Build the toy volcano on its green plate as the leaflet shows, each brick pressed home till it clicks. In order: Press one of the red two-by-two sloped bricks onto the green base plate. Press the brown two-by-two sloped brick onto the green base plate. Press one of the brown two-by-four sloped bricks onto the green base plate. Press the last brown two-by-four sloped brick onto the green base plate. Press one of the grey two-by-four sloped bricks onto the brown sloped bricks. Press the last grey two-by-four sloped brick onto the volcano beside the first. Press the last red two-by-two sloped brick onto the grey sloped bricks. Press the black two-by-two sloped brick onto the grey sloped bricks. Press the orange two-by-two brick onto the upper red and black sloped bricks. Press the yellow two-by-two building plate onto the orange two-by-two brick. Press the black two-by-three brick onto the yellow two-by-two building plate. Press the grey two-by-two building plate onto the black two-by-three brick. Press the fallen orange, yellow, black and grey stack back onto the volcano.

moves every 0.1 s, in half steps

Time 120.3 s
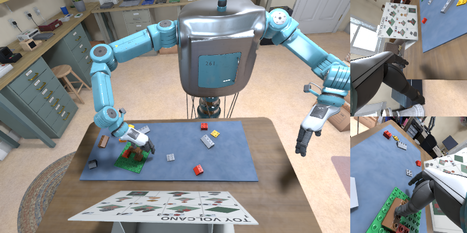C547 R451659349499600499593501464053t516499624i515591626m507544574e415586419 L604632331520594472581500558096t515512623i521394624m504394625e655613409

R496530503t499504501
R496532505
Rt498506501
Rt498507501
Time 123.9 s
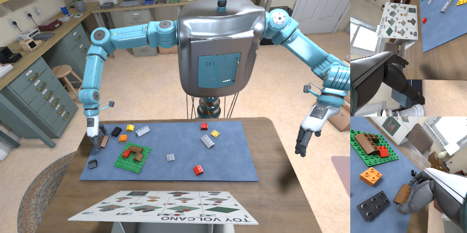C547 R396664367500600500493500400045t515506624i515589626m507544574e407580453 L604632331520594472582500558096t515512623i521394624m504394625e655613409

Rt500504500i500496500
R500502500t500504500
Rt500504500i500496500
Rt500499500i500496500
R500498500t500501500i500499500
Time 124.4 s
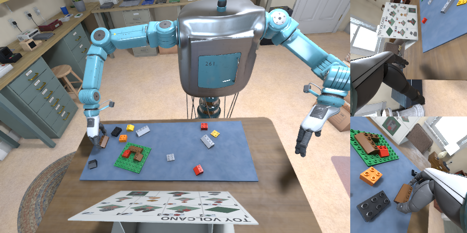C547 R396664367500600500493500400041t515509624i515585626m507544574e407580452 L604632331520594472582500558096t515512623i521394624m504394625e655613409

R500494500t500507500i500494500m500500498
R500490500t501513499i501490499m500500497
R500480500t501514499i501488499m500500497
R500472500t500514499i501487499m500500497
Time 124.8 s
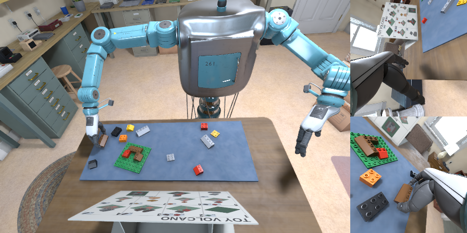C547 R396661367500600500493500400038t515511624i515584625m507544571e407580453 L604632331520594472582500558096t515512623i521394624m504394625e655613409

R501468498i501486499m500500497
R504468497t501514499m500500497
R506472496m500500497
R507480494
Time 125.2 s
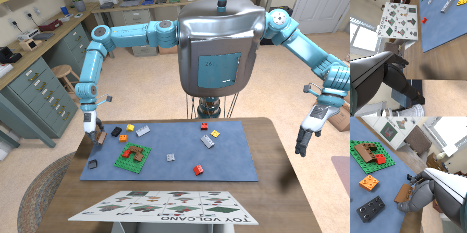C547 R396655367500600500493500400038t515511624i515584625m507544568e407579456 L604632331520594472582500558096t515512623i521394624m504394625e655613409

Rm500500497
hold
R501500498m500500497
hold
